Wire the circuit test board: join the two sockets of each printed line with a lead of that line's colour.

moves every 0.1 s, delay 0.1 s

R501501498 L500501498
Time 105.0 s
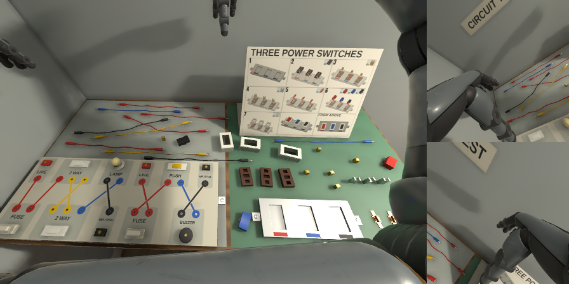C553 R506537375501600500493500600096t517487622i529606624m506607625r482607621e581522307 L394547326499600500508500400096t517513622i529394623m506393625r482393621e373560236 E496554

E510499
R499500498 L500500498 E536498
L500500497 E568497
R499500498 E593496
L500501497 E602495
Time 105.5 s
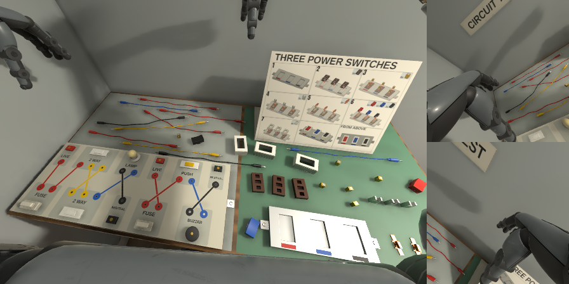C553 R531537371501600500510500599096t517487622i529606624m506607625r482607621e592522291 L412548343499600500490500400096t517513622i529394623m506393625r482393621e376560258 E506553

E589495
E559497
hold
hold
R500501498 L501501499
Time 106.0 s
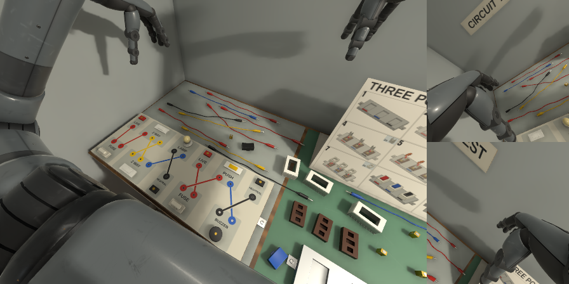C552 R579537351501600500546500589096t517487622i529606624m506607625r482607621e607522254 L457548367499600500455500411096t517513622i529394623m506393625r482393621e393561302 E528552

hold
hold
R500500498
L499500498
R499496498e497498506 L499496498e501489503
R499488498e497490506 L499489498e501481503
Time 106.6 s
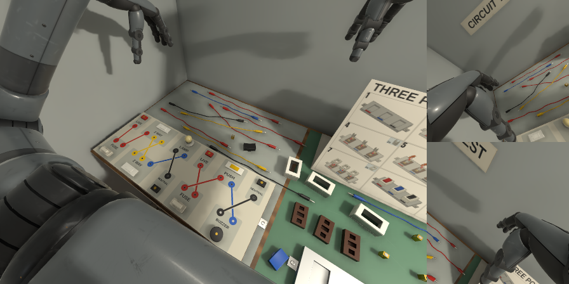C552 R580537350501600499547500589096t517487622i529606624m506607625r482607621e608522253 L459548368499600500454500411096t517513622i529394623m506393625r482393621e394561303 E528552

R499480498e497483506 L499481497e501473502
R499476498e496479506 L499476497e501469503
R499475498e495479506 L500475497e501468504
R499478498e496482507 L500478498e501470504
R499483499e497484506 L499483499e501474502
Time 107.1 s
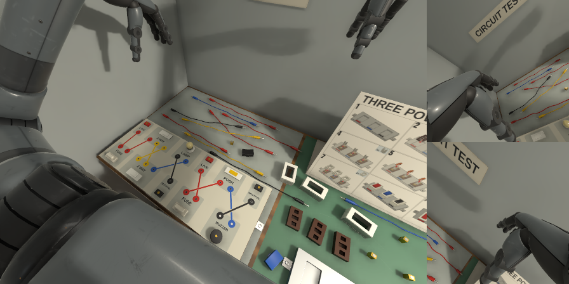C552 R580536350501600500547500589096t517487622i529606624m506607625r482607621e607522253 L459546367499600500454500411096t517513622i529394623m506393625r482393621e394561303 E528552

R499490499e498488505 L499489499e500480501
L500497498
R500500498
hold
hold
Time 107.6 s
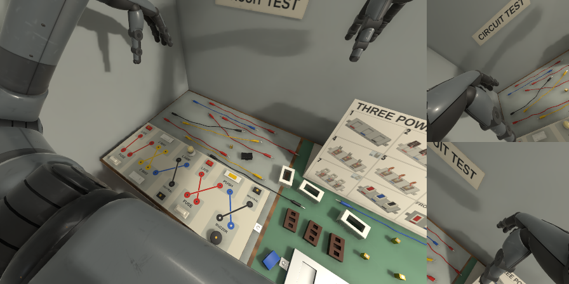C552 R580537350501600500547500589096t517487622i529606623m506607625r482607621e607522253 L459548367499600500454500411096t517513622i529394623m506393625r482393621e394561303 E528552

hold
hold
Lm500512501r501507501
Lm500543489r503532498
Li500501500m500558465r505560475
Lm500542456r504555450
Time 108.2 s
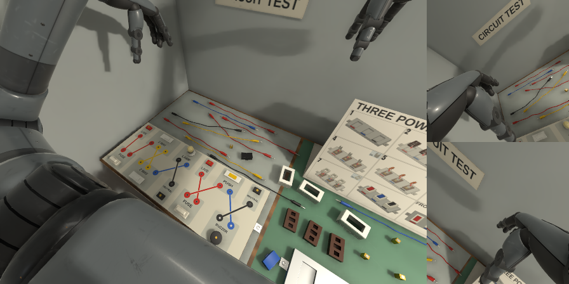C552 R580537350501600500547500589096t517487622i529606624m506607625r482607621e607522253 L459548367499600500454500411087t517513622i529394624m506425619r484417621e394560303 E528552

Lm500519467r502530455
Lm500505486
Lm500502493r500501493
Lr500500495
Rm500499500 Lr500499496
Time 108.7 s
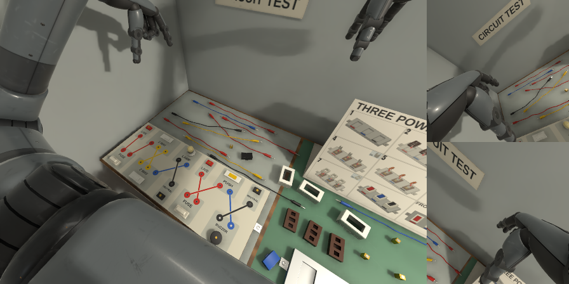C552 R580537350501600500547500589096t517487622i529606623m506607625r482607621e607522253 L459547367499600500454500411071t517513622i529395624m506456577r487461571e394560303 E528552

Rm500488501r501494501 Lm500500499r500499497
Rm500457489r503467498
Ri500499500m500443465r505439475
Rm500458456r504447454
Rm500481467r501472452
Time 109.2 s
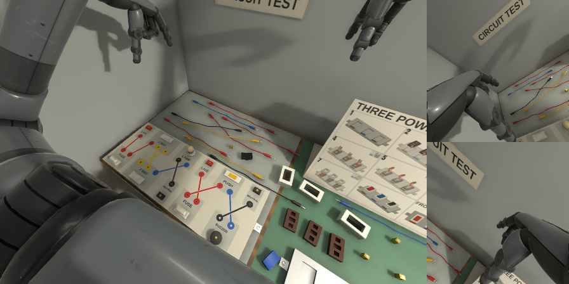C552 R580537350501600500547500589075t517487622i529605624m506553601r486555607e607522253 L459547367499600500454500411071t517513622i529395624m506456575r487460567e394560303 E528552

Rm500495486
Rm500498493
Rr500500496
hold
Rm500500499 L501501498
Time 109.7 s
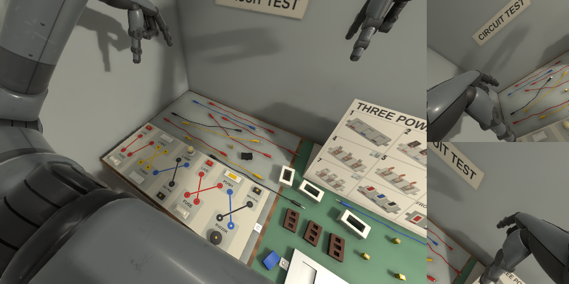C552 R580537350501600500547500589071t517487622i529605624m506544576r487540567e607522253 L459547367499600500454500411071t517513622i529395624m506456575r487460567e394560303 E528552

L504503500
L508504501500500499500e504493507
L511505502499501498500e506494509
L515507504499501498500e507493510
L518509505499501498500e509492512
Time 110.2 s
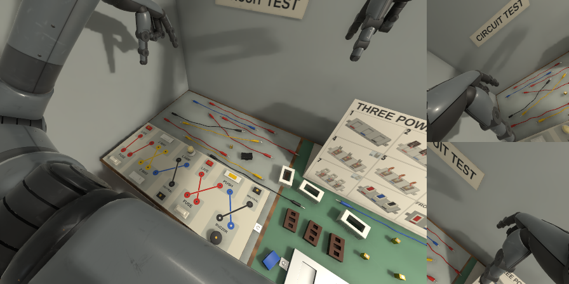C552 R580537350501600500547500589071t517487622i529605624m506544575r487541567e607522253 L463550369501600499454500411071t517513622i529395624m506456575r487460567e395561304 E528552

L522510505498501497500e509493513
L525511505498501497500e511493515
L528512505498501498500e512492516
L530513505499501497500
L531515505499501497500
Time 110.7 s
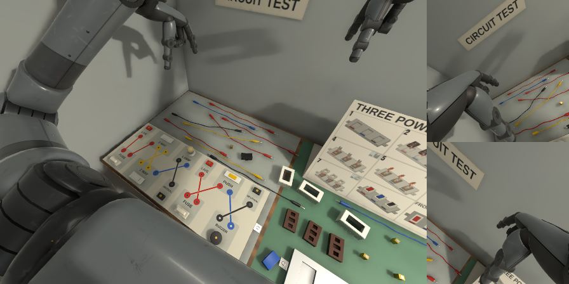C552 R580538350501600500547500589071t517487622i529605624m506544575r487541567e608522252 L477555373504600495452498412071t517513622i529395623m506456575r487460567e399559309 E528552

L533515504499501498500e518492519
L535516504499501498500e520490520
L534517503499501498500e520492519
L534518502499501499500e521491519
L534519502e522489519
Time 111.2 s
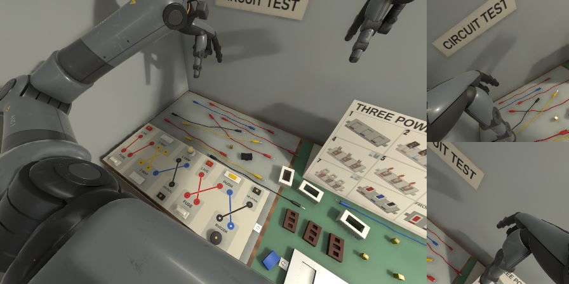C552 R580538350501600500547500588071t517487622i529605624m506544575r487541567e608522252 L496564376507599492450497413071t517513622i529395623m506456575r487460567e405554317 E528552

L532519501500500500500e522489518
L529519501e522491517
Re497503506 L527519502501500500500e523491516
L523520502501499501500e522489514
L520519502502499502500e521489513
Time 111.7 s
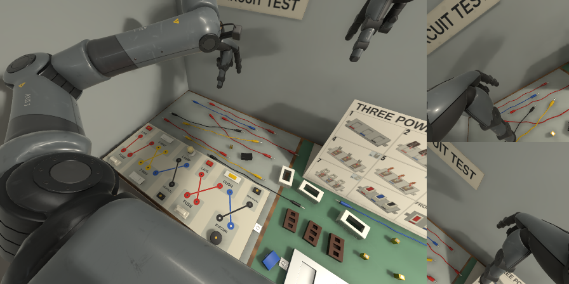C552 R580537350501600500547500589071t517487622i529605624m506544575r487541567e608522253 L513575378505600492450495414071t517513622i529395623m506456575r487460567e413546323 E528552

L516518503502499502500e519488511
L512518504502498502500e520486510
L508517505503498502500e518485508
L504516506503498502500e517487507
L500515507503497502500e516488506
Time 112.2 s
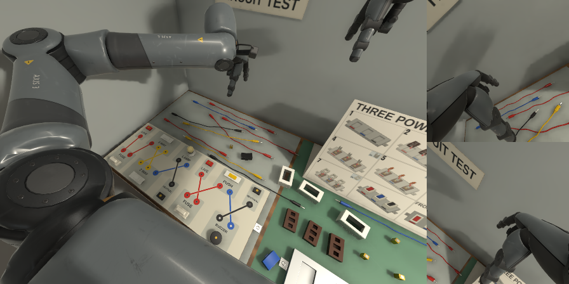C552 R580537350501600500547500589071t517487622i529605624m506544575r487541567e607522253 L520584381500600496453496412071t517513622i529395623m506456575r487460567e420537327 E528552

L497513508503497502500e515488505
L495511508503497502500e514487504
L494509508503498502500e513489504
L493507508503498502500e513491504
L492506508502498502500e511492503
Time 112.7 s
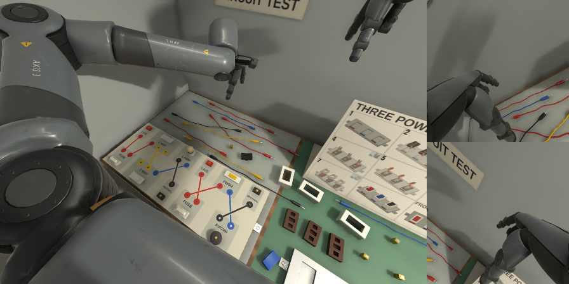C552 R580538350501600500547500589071t517487622i529605624m506544575r487541567e607522253 L519591386496600501457499410071t517513622i529395623m506456575r487460567e424529327 E528552

L492505507502498501500e512493503
L493504506502498501500e511494503
L493503504502498501500e511496504
L495502502e510498504
L496501501e510499504
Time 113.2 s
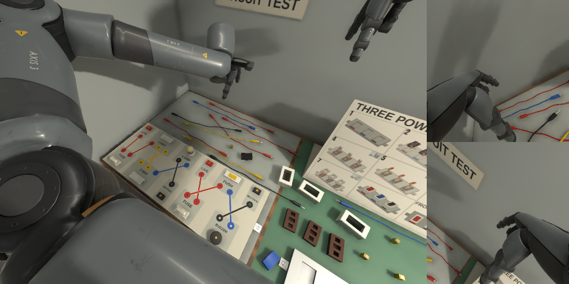C552 R580537350501600500547500589071t517487622i529605624m506544575r487541567e607522253 L515592390493600504460502408071t517513622i529395623m506456575r487460567e425524326 E528552

L498500500500499500500
L499501499
hold
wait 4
L498501497
hold
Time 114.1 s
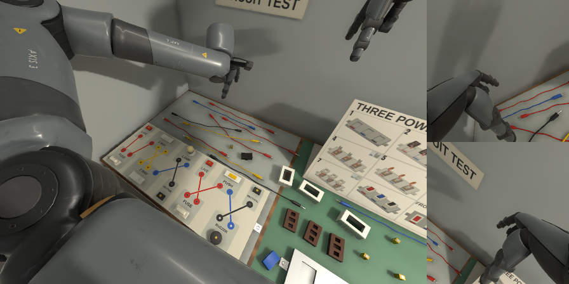C552 R580537350501600500547500589071t517487622i529605624m506544575r487541567e607522253 L515592391493600504461501408071t517513622i529395623m506456575r487460567e425523325 E528552

hold
hold
hold
R497502499501500501500
R493503500502501504500
R488505501502501507500e498503505
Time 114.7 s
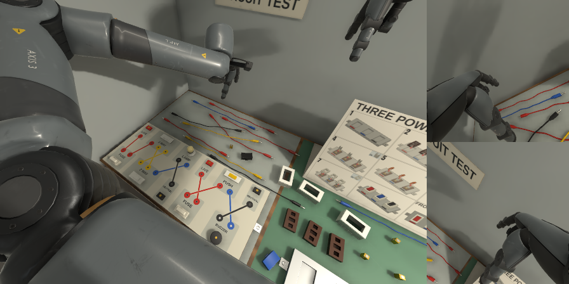C552 R579537350500600500547500588071t517487622i529605624m506544575r487541567e608522253 L514592391493600504461501408071t517513622i529395623m506456575r487460567e425523325 E528552

R484507503503501511500e498502505
R479508503504502514500e499505504
R475510503504504518500e499506505
R471510503503505522500e500507504
R468508503503506526500e501508503
